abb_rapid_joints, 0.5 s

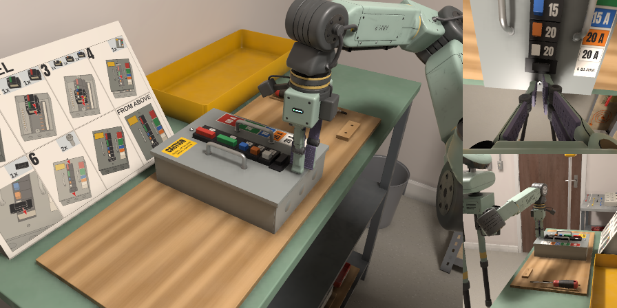R joints 72 106 -57 132 -55 101 68, 512 2 106, 0 0 -100, 2 -100 0, 10. Torso joints 582. Base. Camera 300 608 548, 42 -71 -56, -86 -50 0
MoveAbsJ [72.0,106.3,-56.8,132.5,-55.0,101.3,67.9], vmax, fine, tool0;
g_MoveTo 9.6;
Set_torso [582.2];
Set_base [0.0,0.0,0.0];

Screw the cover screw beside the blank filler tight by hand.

MoveAbsJ [74.9,111.4,-58.4,132.5,-53.0,96.3,86.4], vmax, fine, tool0;
g_MoveTo 8.6;
